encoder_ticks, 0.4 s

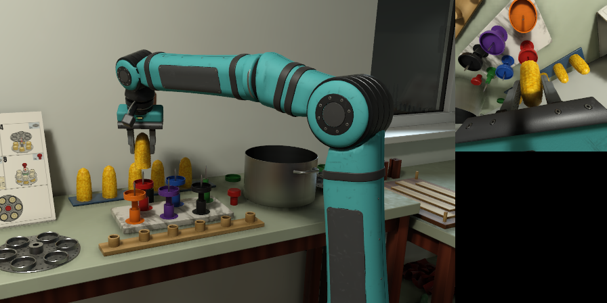R joints -20 2 90 -15 75 49, 706 172 187, 30 -16 -94, 46 89 0, 41. Camera -492 639 505, 83 -50 -24, -51 -86 3
1824,2065,3076,1878,2896,2608,41

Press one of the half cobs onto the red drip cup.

1824,2063,3109,1875,2866,2616,30
